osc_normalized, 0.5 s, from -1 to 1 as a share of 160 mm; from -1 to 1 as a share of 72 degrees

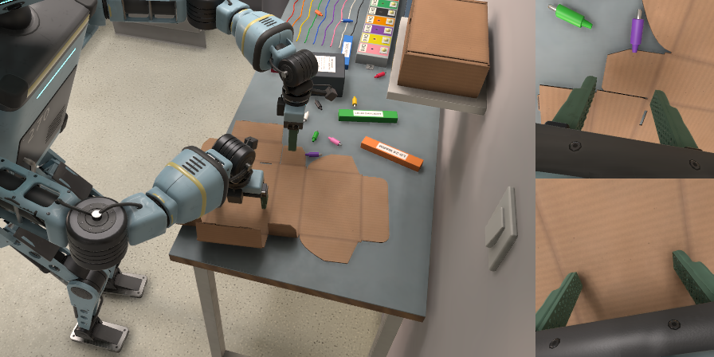R 549 -22 828, 0 23 -97, 100 5 1, 100. L 641 185 858, 0 -7 -100, 6 -100 7, 60. Base. Camera 752 -746 1760, -12 65 -75, 98 19 0

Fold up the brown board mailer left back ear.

[0.000, 0.000, 0.000, 0.000, 0.000, 0.000, -0.81, -0.015, 0.005, -0.175, 0.000, 0.000, 0.000, -0.09, 0.000, 0.000, 0.000]
